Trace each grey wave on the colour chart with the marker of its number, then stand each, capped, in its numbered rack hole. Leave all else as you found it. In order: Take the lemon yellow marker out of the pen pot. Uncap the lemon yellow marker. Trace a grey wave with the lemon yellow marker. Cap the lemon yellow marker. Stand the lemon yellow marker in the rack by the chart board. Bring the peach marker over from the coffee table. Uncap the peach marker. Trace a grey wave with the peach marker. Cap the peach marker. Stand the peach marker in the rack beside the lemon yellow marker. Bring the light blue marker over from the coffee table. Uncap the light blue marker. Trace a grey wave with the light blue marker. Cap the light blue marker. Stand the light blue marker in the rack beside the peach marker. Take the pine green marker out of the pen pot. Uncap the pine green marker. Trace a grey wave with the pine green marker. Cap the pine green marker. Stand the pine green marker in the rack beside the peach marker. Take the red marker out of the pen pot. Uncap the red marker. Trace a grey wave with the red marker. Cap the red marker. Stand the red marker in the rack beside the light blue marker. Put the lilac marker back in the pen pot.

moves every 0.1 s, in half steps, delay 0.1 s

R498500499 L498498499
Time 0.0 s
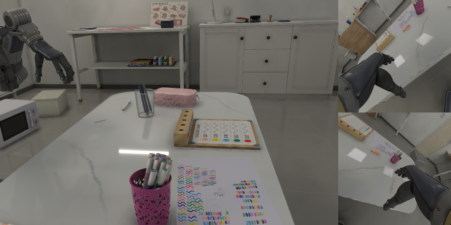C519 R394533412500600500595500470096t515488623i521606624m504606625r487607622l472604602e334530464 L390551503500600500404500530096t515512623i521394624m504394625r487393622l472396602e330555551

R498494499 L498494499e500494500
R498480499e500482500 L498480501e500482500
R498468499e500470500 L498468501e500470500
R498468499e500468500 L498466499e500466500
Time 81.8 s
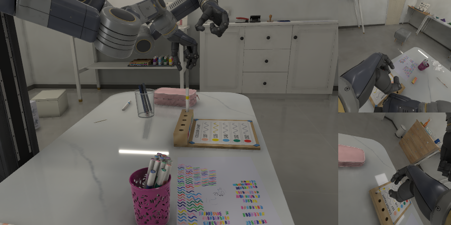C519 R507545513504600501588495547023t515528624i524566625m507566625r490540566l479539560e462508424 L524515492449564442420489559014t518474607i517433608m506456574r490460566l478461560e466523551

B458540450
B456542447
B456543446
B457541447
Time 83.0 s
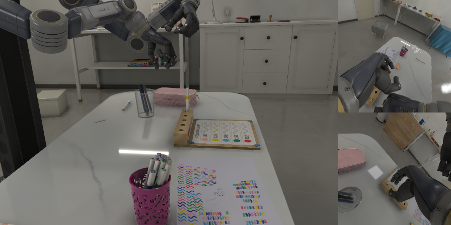C519 R487544519505600499599495514023t515528624i524566625m507566625r490540566l479539560e415508450 L497514494432564463445489583014t518474607i517433608m506456574r490460566l478461560e462523568

hold
hold
hold
hold
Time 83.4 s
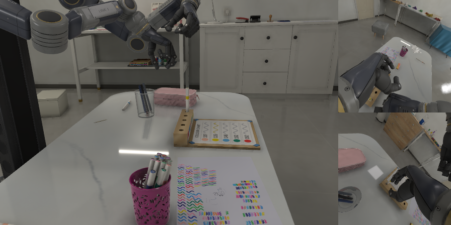C519 R488544519505600499599495514023t515528624i524566625m507566625r490540566l479539560e415508450 L497514494433564463445489582014t518474607i517433608m506456574r490460566l478461560e462523568

hold
Rt500499501i500502501m500499500
Rt500491502i499512502m499493496
Rt500477502i497526502m498481478
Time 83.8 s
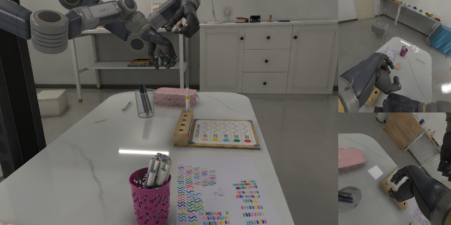C519 R488544519505600499599495514024t515528624i524566626m507566625r490540566l479539560e415508451 L497514494432564463445489583014t518474607i517433608m506456574r490460566l478461560e462523568

Rt500467500i495533499m499480462
Rt500469497i493527496m499486461
Ri494515496m501496473
hold
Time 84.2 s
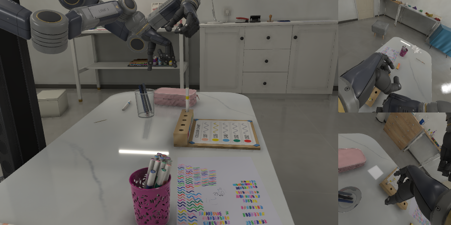C519 R488544519505600499599495514062t515496625i519600626m505544588r490540566l479539560e415508451 L497514494432564463445489583014t518474607i517433608m506456574r490460566l478461560e462523568

Rm501500494
hold
R494500493500502500500t500508502i499492502
R484504479500508500500t500512502i499489502
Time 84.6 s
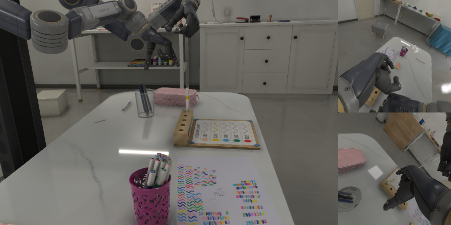C519 R488544519505600499599495514072t515488623i515606624m506543575r490540566l479539560e415508451 L497514494432564463445489583014t518474607i517433608m506456574r490460566l478461560e462523568

R473510459500516500500t500513501i500487501
R463514437500524500500t500510498i500488495
R453518421500530500500t500509493i500490490e468530446
R449522416502532499500t500511486i501488483e461532446
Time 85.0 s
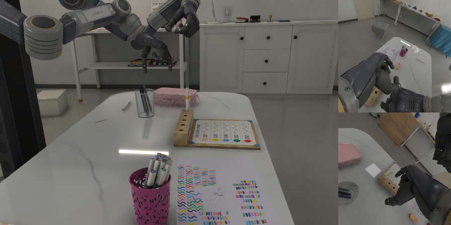C519 R482547510505600499600495503050t515502625i515590625m506543574r490540566l479539560e412512444 L497514494432564463445489583014t518474607i517433608m506456574r490460566l478461560e462523568

R449522416500532500500t501510484i501490487e456534449
R449522414501534502500t501510488i501490492e455532454
R449522414501534502500t501512494i501490498e452532457
R449522414500532500500t501510498i501495500e446532460
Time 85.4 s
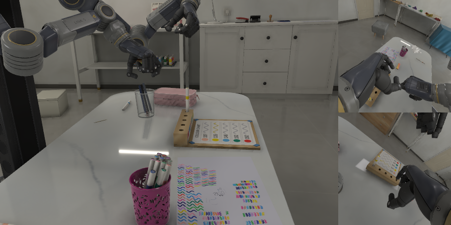C519 R472552492505600499597495478029t516516608i516575608m506543574r490540566l479539560e402519433 L497514494433564463445489583014t518474607i517433608m506456574r490460566l478461560e462523568

R449522414500532500500t501509499i500495500e445530463
R449522414501534502500t500501500i500499500e444528467
R449522414499534502500t500497500i501497499m500500499r500500499l500501499e441526472
R449522416499532502500t500499500i500497500m500501500r500501500l500501500e438526475
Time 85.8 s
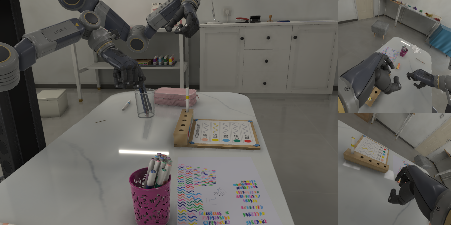C519 R461557473504600499589496454015t517526606i517568608m506543574r490540566l479539560e389527424 L497514494432564463445489583014t518474607i517433608m506456574r490460566l478461560e462523568

R449522416501532502500t500503500e434524476
R449522414500534500500r500500501e432522478
R449522414500534500500t500501499i500498499l500499500e431520483
R449522416501532502500t501503499i501496499m500500498r500500498l500500498e432518487
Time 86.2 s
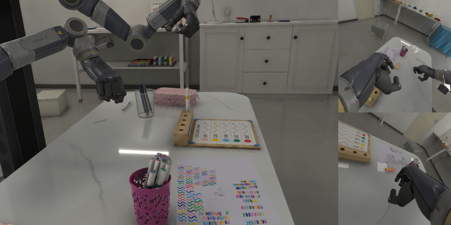C519 R450562454504600498574496433013t517527606i517566608m506544574r490541566l479540560e374532419 L497514494432564463445489583014t518474607i517433608m506456574r490460566l478461560e462523568

R449522416501532502500t500499500i500499500m500499500r500500499l500499500e433516490
R449522416501532502500t500502500i500498500m500500499r500500499l501500499e434514494
R449522416501532502500t500500501i499502501m500500501r500500501l501500501e437510498
R451522416500532500500i500502500e440506499
